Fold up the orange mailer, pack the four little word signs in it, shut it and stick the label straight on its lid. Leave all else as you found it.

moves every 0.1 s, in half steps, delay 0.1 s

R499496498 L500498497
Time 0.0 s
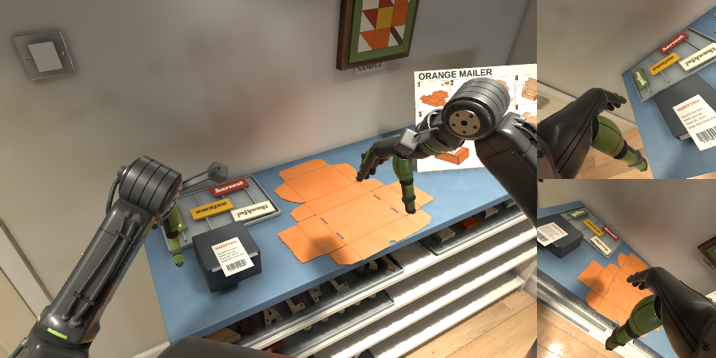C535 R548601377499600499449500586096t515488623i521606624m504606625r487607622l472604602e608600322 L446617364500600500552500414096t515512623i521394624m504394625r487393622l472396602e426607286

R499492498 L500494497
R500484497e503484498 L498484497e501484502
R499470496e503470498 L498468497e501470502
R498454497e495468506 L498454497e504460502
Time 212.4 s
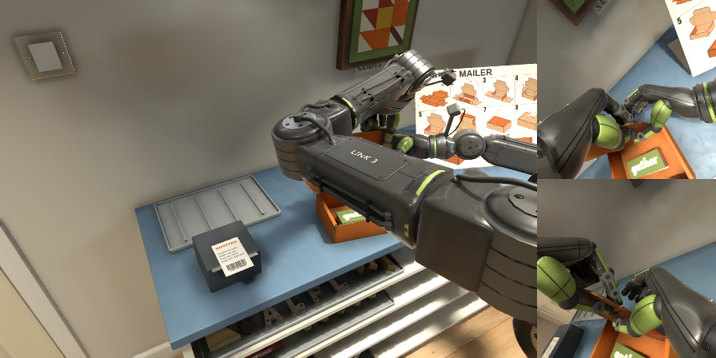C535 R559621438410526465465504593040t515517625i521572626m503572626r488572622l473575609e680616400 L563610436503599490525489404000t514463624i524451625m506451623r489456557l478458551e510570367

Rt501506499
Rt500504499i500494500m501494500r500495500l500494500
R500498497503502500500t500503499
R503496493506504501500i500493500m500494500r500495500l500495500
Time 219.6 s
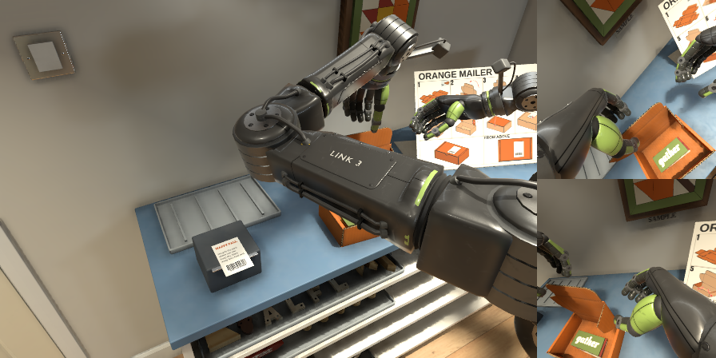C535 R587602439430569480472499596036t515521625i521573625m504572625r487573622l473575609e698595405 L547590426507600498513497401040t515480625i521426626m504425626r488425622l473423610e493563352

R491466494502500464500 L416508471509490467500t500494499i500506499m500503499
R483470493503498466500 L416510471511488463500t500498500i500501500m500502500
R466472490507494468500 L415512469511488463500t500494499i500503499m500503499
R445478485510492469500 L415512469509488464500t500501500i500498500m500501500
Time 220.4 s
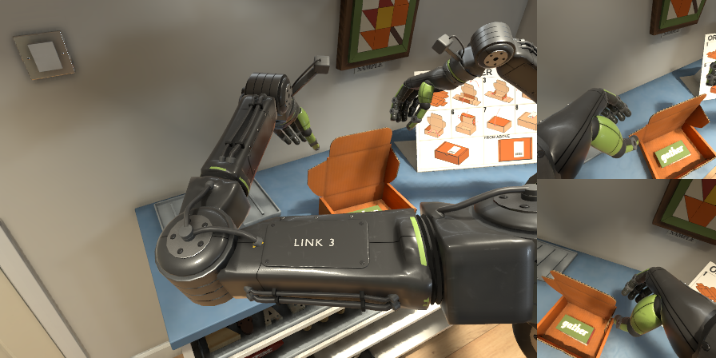C535 R569594434472595486464503593036t515521625i521573625m504572625r487573622l473575609e661583425 L513596416556581516527500404036t515478624i521428625m504428625r488427622l472424610e478577312

R433486481514490471500 L473566504511498460500
R432486484512490472500 L479570508512500462500
R434488483510490473500 L480570509512500462500
R433490481510492476500e414450489 L480570509510498461500
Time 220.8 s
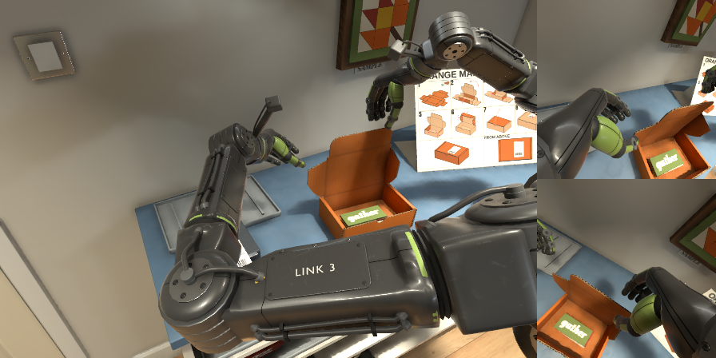C535 R555592431494600493458504591036t515521625i521573625m504572625r487573622l473575609e638574425 L508610418577560522527500404036t515478624i521428625m504427625r488427622l472424610e481588308

R433494478508494484500e426446486 L480570509510498461500
R436500479e444444486 L481570508512500462500
R437504481e449460482 L487554506511500470500
R439506482e445482478 L497528502
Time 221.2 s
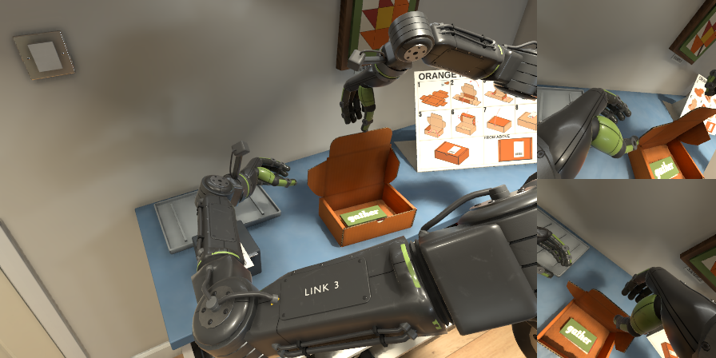C535 R541592427502600496456504590036t515521625i521573625m504572625r487573622l473575609e624563422 L504624420590535526528500404036t515478624i521428625m504427625r488427622l472424610e488603312

R452502485e451492479
R479500491e478498489
L506496498500500500500
L504496499
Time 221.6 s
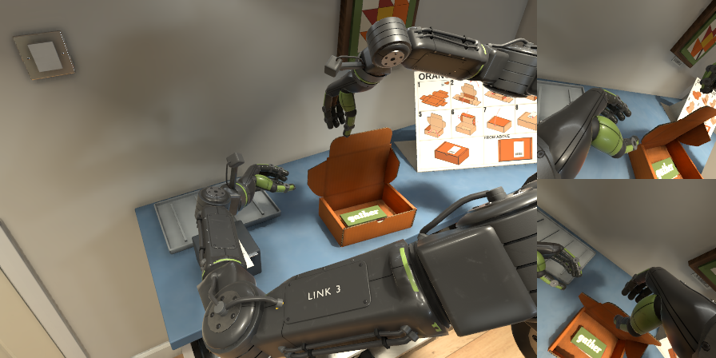C535 R534593424502600496456504589036t515521625i521573625m504572625r487573622l473575609e618562420 L504625420590534526528500404036t515478624i521428625m504427625r488427622l472424610e488603312

hold
hold
hold
R504498499 L504496499
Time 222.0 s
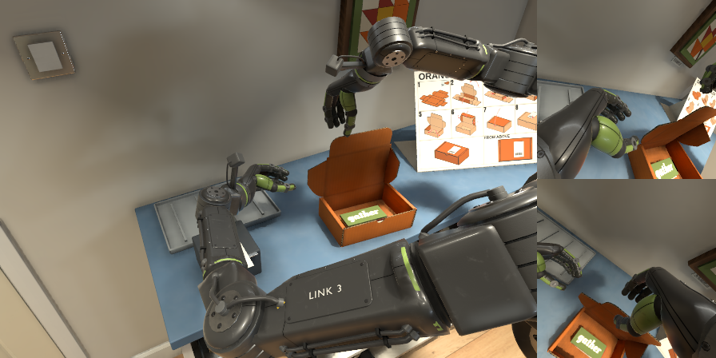C535 R534593425501600496455504589036t515521625i521573625m504572625r487573622l473575609e619562420 L504625420590534526528500404036t515478624i521428625m504427625r488427622l472424610e488603312

R506498501 L506496498
hold
hold
hold
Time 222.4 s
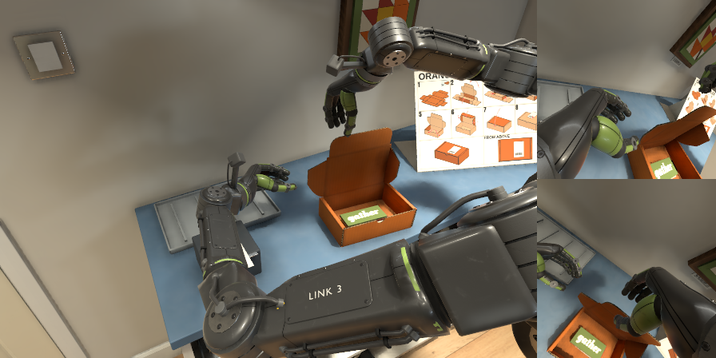C535 R534593425501600496455504589036t515521625i521573625m504572625r487573622l473575609e619562420 L504624420590534526528500404036t515478624i521428625m504427625r488427622l472424610e488603312

R500512497500498500500t500506500i500495500m500495500r500495500l500495500
R499526498497496500500
R500532500497496500500t500506500i500495500m500495500r500495500l500495500
R503532500t500505500i500495500m500495500r500495500l500495500
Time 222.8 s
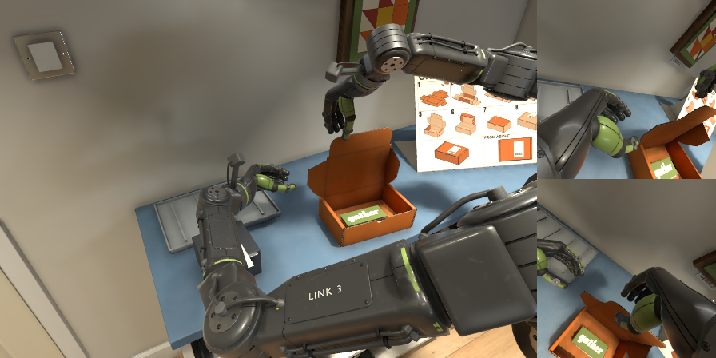C535 R534597425502600495454505588026t515527625i521568625m504568625r487568622l473570609e619565420 L504625420590534526528500404036t515478624i521428625m504427625r488427622l472424610e488603312

R503532498t500505500i500495500m500495500r500495500l500495500
R503532498t500504500i500494500m500495500r500495500l500495500
R503530500t500505500i500494500m500495500r500495500l500495500
R503530500t500505500i500494500m500495500r500495500l500495500 L504496502
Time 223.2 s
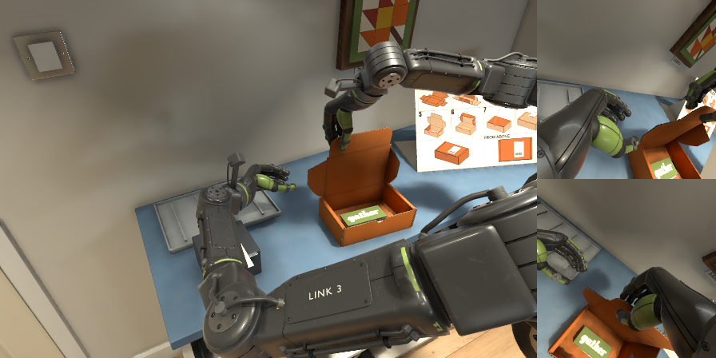C535 R534605425502600495453505588013t515532625i521561626m504561625r487562622l472564609e620569420 L504624420590534526528500404036t515478624i521428625m504427625r488427622l472424610e488603312

R503532500t500505500i500494500m500495500r500495500l500495500 L505488514502498496500
R502530499t500505500i500494500m500495500r500495500l500495500 L505482528504498492500
R503516500t500505500i500494500m500495500r500495500l500495500 L508478536504498492500
Rt500505500m500495500r500495500l500495500 L510478535505496494500
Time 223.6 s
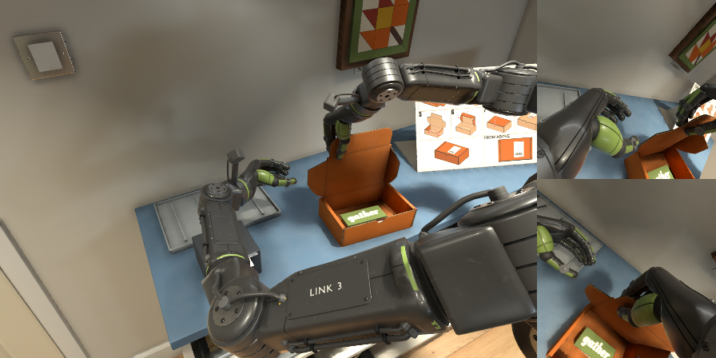C535 R533611425502600495453505588002t515538625i521555626m504555625r487555622l472557609e621573420 L505622425591529528529501404036t515478624i521428625m504427625r488427622l472424610e490604316

R503500498t500507498i500495498m500499499r500493500l500493500 L517482527504496495500
Rt502520491i499488494m500497497 L528488522502498496500
Rt503531484i498481491m500494496 L536492516
Rt504534481i498478489m500492496r501494497 L540496511e503502505
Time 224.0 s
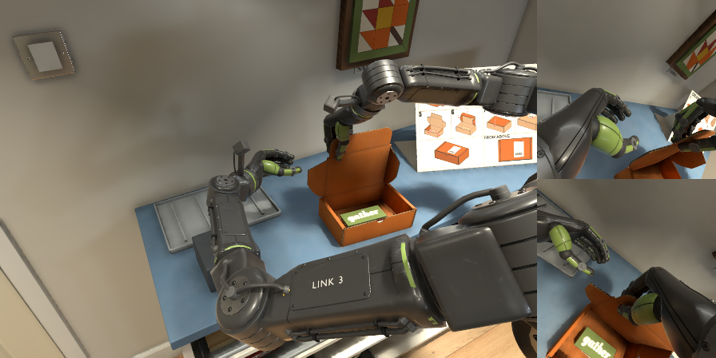C535 R534611425502600495453505588000t516541624i522554626m504552624r487550622l472551609e621573420 L510619430592526530531502405036t515478624i521428625m504427625r488427622l472424610e492606320

Rl500499500 L531498493e496500488
Rt504532482i498477489 L520498473e492500471
L517498461
L517498459
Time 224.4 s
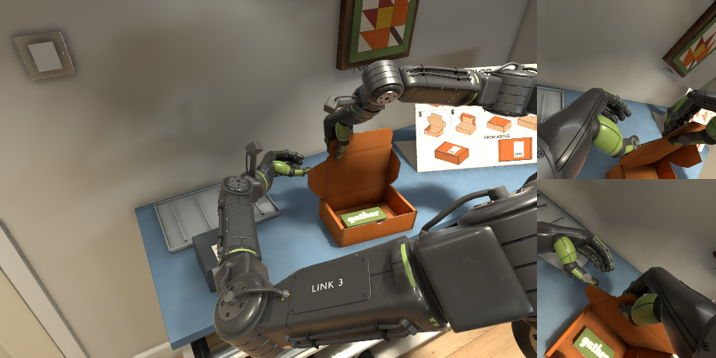C535 R534611425502600495453505588000t516541624i521553626m503552624r487549622l472550609e621573420 L515619426592526530531502405035t515478624i521428625m504427625r488427622l472424610e490605314

L522498462
Ri498480490 L530500466t500503500
Rt504534482i498481491m501494497l501498499 L538498474t500504501
L542498483t500506501
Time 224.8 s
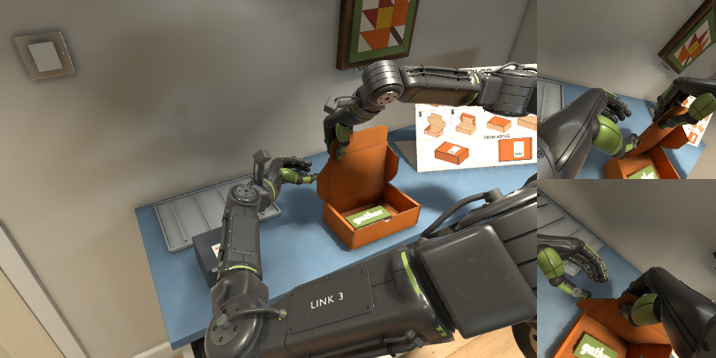C535 R534611425502600495453505588000t515540624i520552625m503552624r487550622l472550609e621573420 L520619420591526531531502405032t515475623i521428625m504427625r488427622l472424610e489605307

L545500491t500507501
L548500498t500508501
L547498508t500507501
L543498519t500505501
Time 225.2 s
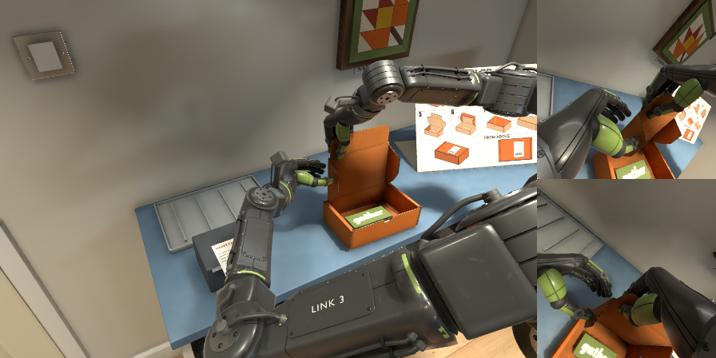C535 R534611425502600495453505588000t515541624i519553626m503552624r487550622l472549609e621573420 L529619419592526530531502405038t515481624i521428625m504427625r488427622l472424610e489606306

L537498528
Rt504533482i500479490r502493497l499500500 L531496534e505500538
L522496538t501500500e507500541
Rl501500500 L512496538t501498500e509502540
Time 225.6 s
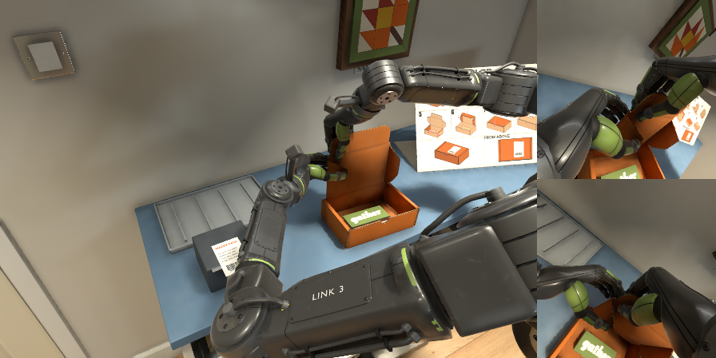C535 R534611425502600495453505588000t515541624i520553626m503552624r488550622l472549609e621573420 L535619426592526530530502405042t514484625i521428625m504427625r488427622l472424610e491606314

L507498524t502496500e506502525
Lt502495500
Lt502495500
L502496499t501495499
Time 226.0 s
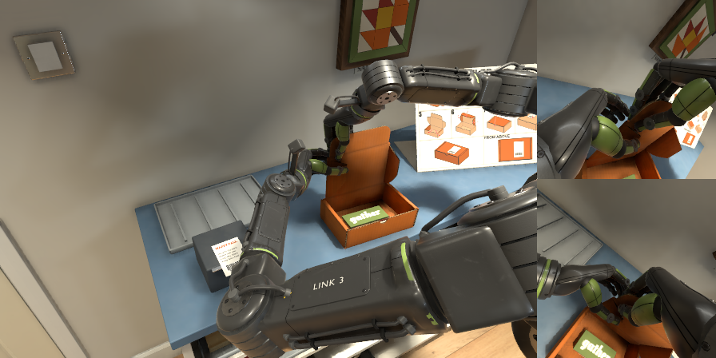C535 R534611425502600495453505588000t515541624i521553626m503552624r488549622l473549609e621573420 L535619429592526530530502405039t515482625i521428625m504427625r488427622l472424610e491607317

Lt501495499
hold
Lt501496499
hold
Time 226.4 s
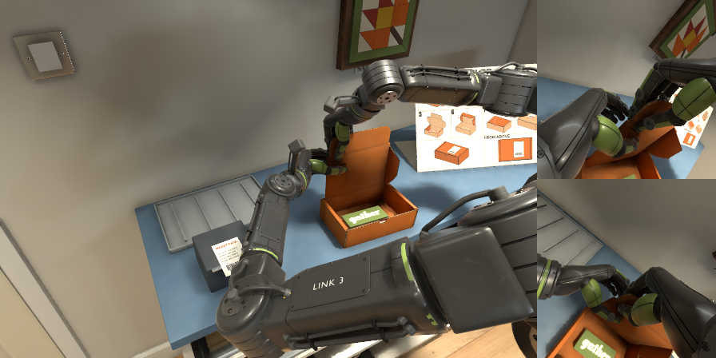C535 R533611425502600495453505588000t515541624i521553626m504552624r488549622l473549609e621573420 L535619429592526530531502405037t515480624i521428625m504427625r488427622l472424610e491607317

Lt501497500r500501500
L500496497t500499500i500504500m500504500r500505500l500504500
L501496494502500499500t500500501
L503498493503500500500t499500500i500504500m500504500r500505500l500504500
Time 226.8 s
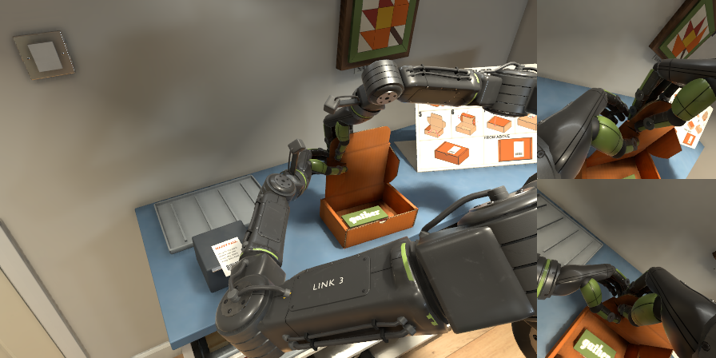C535 R533611425502600495453505588000t516541624i521553626m504552624r488549622l473549609e621573420 L535619429592526530531502405035t515480625i521431625m504430625r488431622l472427610e491607316

L503498493t500499500i500504500m500504500r500505500l500505500
L501496492i500504500m500504500r500505500l500505500
L501496492503500500500i500504500m500504500r500505500l500505500
L501498492i500504500m500504500r500505500l500506500
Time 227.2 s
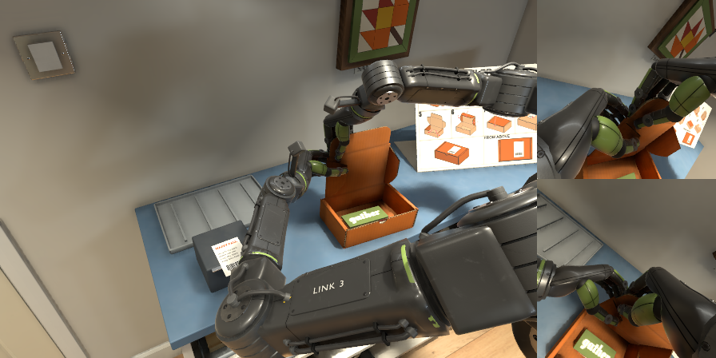C535 R534611425502600495453505588000t516541624i521553626m504552624r488549622l473549609e621573420 L535619427592526531531504405031t515481625i521435625m504435625r488437622l472433610e491607314

Rt503532483 L503498493i500504500m500504500r500505500l500506500
L503498493501500502500i500505500m500504500r500505500l500506500
L501496492503500500500i500505500m500504500r500505500l500506500
L501496492503500500500i500505500m500504500r500505500l501506500
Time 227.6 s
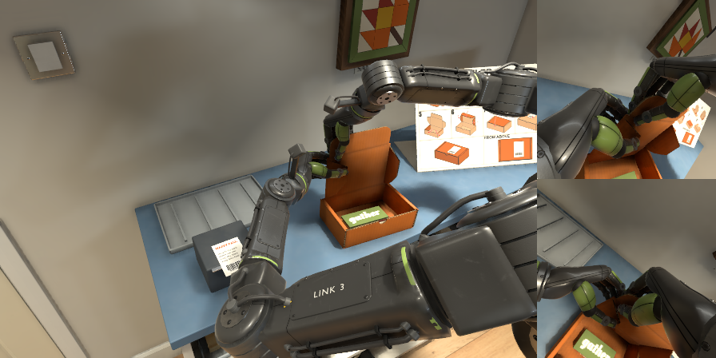C535 R534611425502600495453505588000t516541624i521553626m504552624r488549622l473549609e621573420 L535619426591526531531506405025t515481625i521441625m504440625r488443622l472441610e491608313

L501496492i500505500m500504500r500505500l501506500
L503498493501500502500i500505500m500504500r500504500
L503498493503500500500i500501500m500504501
L503498493503500500500m500504500r500500499
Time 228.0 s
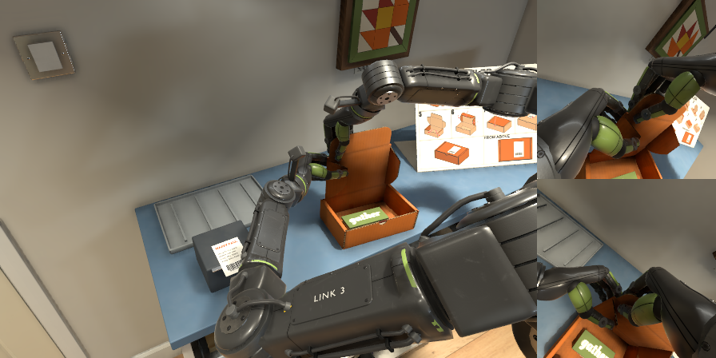C535 R534611425502600495453505588000t516541624i521553626m504551624r488549622l473549609e621573420 L535619425591526532531507405022t515481625i521444626m504444625r487447622l473447610e491608312

R503496500 Lt500493500i500504499m500500499r500502499l500502500
Lt501479496i500512496m500504497r500503499
Lt502467490i499519492m500508496r501504498
Lt503465486i498524489m500511495r501506497
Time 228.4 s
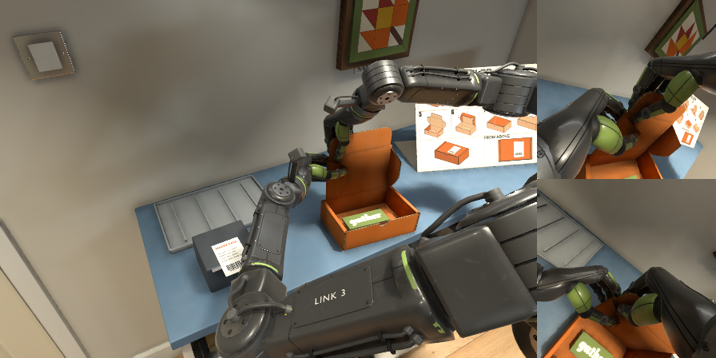C535 R533611425502600495453505588000t516541624i521553626m504551624r488547621l473549609e621573420 L535619424591526532531508405003t516465622i522446625m504448624r488449621l473449610e492609311

Lt502477490i498522489m501509495r501503499
Rt501530485i499479490m501496498r500497498 Lt502475489i497526488m501512495r500502499l500502500
Rt500516494i500490496m501498499r500498499
Rt500499500i500501500m499500500r501500500 Lr500502499
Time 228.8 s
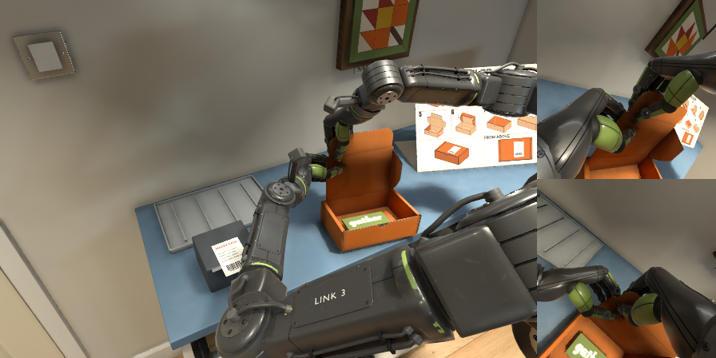C535 R533611424502600495453505588000t516540624i520553626m504551624r488547621l473549609e621573420 L534619425591525532531508405001t516465622i521448626m502450624r488451620l472450610e492609311

Rt500498500i500503500m499502500r500502500l500503500 Li497525487
Rt500497500i500505500m499505500r500504500l499505500
Rt499490500i500512500m500512501r500514500l499515501
Rt499476499i500526500m500520501r500524501l499526501
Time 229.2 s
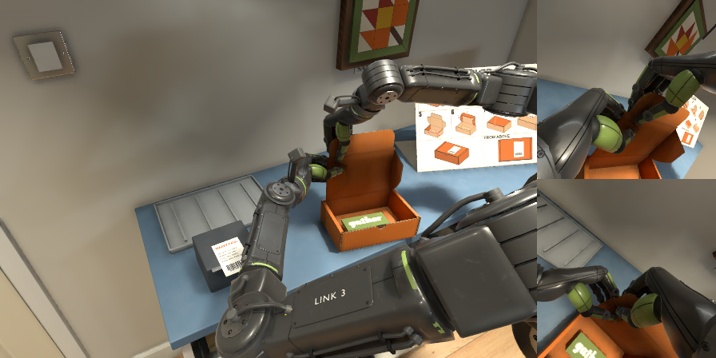C535 R533611425502600495453505588008t516534625i521556625m503557624r488553621l472556609e621573420 L535619424591526532531507405001t515466623i522449626m502451624r488451620l473451610e492609311

Rt499471498i500534498m501524501r500527501l500526501 Lm503511493r501502499
Rt499483500i500521499m501518501l500518500
Rt499495500i500506500m501510500r500511500l501509499
Ri500497501m500504500r500506499l501505499 Li497523488m499510494
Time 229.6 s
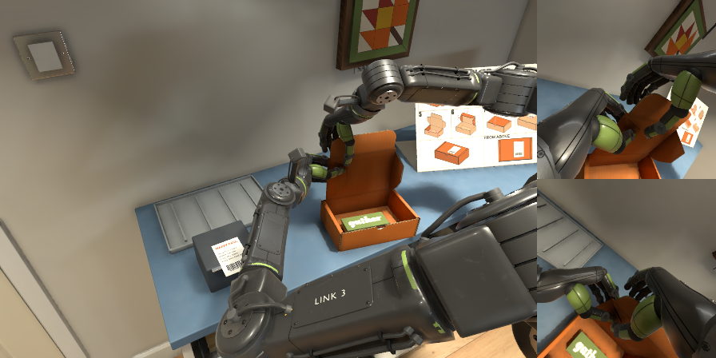C535 R534611425502600495453505588060t515509624i521587625m504581625r488580622l472583610e621573420 L535619424591526532531508405001t516466623i522450625m507451624r488451620l473451610e492609311

hold
hold
R502486499e498486501
R503470500
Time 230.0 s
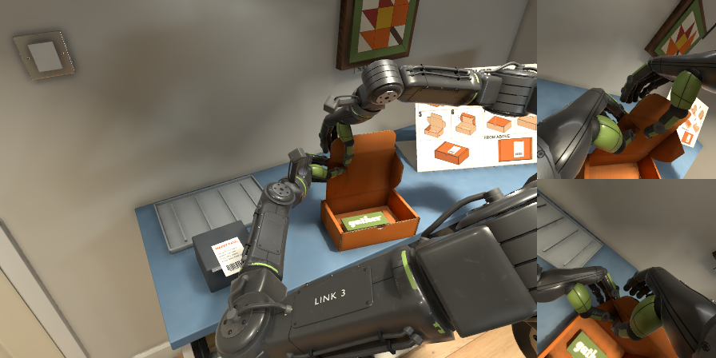C535 R533610425502600495453505588058t515510624i521583625m504582625r488584621l473585609e621572420 L535619424591526532531508405001t516466623i521450625m507451624r488451620l473451610e492609311

R502448503
R500430507
R509424509 L505498497501496502500
R522428511 L504498492507492503500
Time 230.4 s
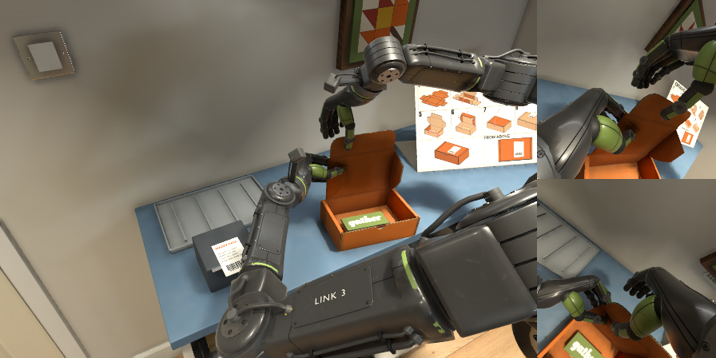C535 R534597426502600495453505588058t515510624i521583625m504583625r488584621l473585609e620565420 L535619424591526533532508406001t516466623i521450625m507451624r488451620l473451610e492608311

R528450512496500498500 L505498487510490503500
R524480513488500494500 L505498487510488503500
R519500516483502490500 L505498489510488503500
R516504516480502489500 L505498489511488505500
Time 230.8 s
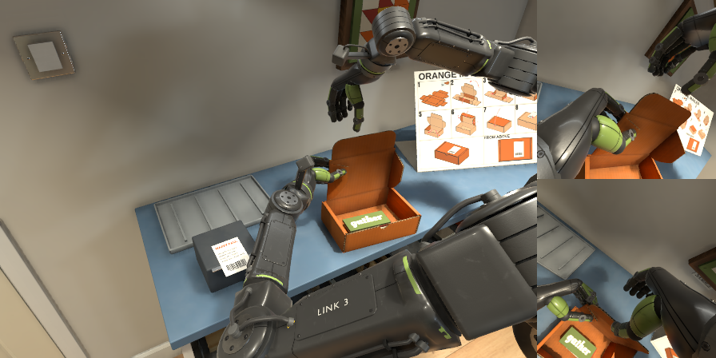C535 R538591429505599489454512588058t515510624i521583625m504583625r488584621l473585609e622562421 L535619422588525541538515409001t516466623i521450625m507451624r488451620l473451610e492610307

R515506514480502489500 L505498489511490505500
R516506516480502489500 L505498487510490503500
R518504515480502489500 L505500487510488503500
R518504515481502491500e496486498 L505500489510488503500
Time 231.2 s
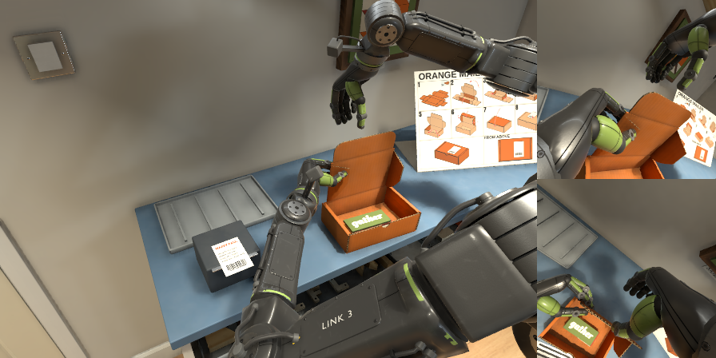C535 R542593432514595473457531585058t515510624i521583625m504583625r488584621l473585609e620562420 L535619420583524551546523414001t516466623i521450625m507451624r488451620l473451610e495614301

R512502511485502493500e496482498 L506498491507492503500
L504498495
hold
hold
